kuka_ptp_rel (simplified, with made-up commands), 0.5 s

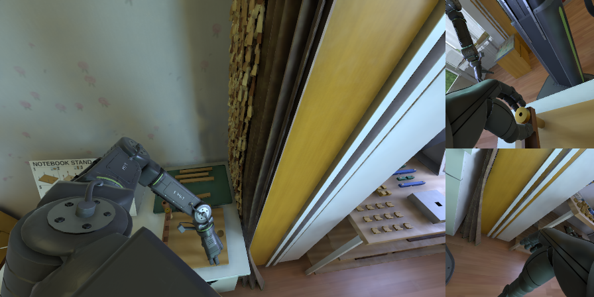R joints -25 38 -33 86 -10 -16 42, 222 -260 735, -9 -3 -100, 95 29 -10, 81, tips 13 -10 103, 18 89 104, 3 90 105, -11 90 102, -24 88 86. L joints 52 53 -117 97 -72 28 82, 249 199 837, 0 1 -100, 43 90 1, 28, tips 12 -19 104, 20 -59 105, 5 -60 105, -8 -35 47, -18 -35 43. Torso joints 924. Base. Head 35 45. Camera 118 48 1597, 58 41 -70, 58 -81 0

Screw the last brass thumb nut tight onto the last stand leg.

R: PTP_REL {A1 -0.05, A2 -0.07, A3 0.05, A4 0.01, A5 -0.09, A6 -0.02, A7 -0.01}
L: PTP_REL {A1 10.43, A2 -3.15, A3 -23.01, A4 6.56, A5 16.88, A6 -36.38, A7 13.71}
L: GRIP(30.9)
L: SET_index({index_x 0.0, index_y -2.1, index_z 0.0})
L: SET_middle({middle_x 1.0, middle_y -1.5, middle_z 0.1})
L: SET_ring({ring_x 0.0, ring_y 1.0, ring_z 4.2})
L: SET_little({little_x 0.8, little_y 2.9, little_z 4.2})
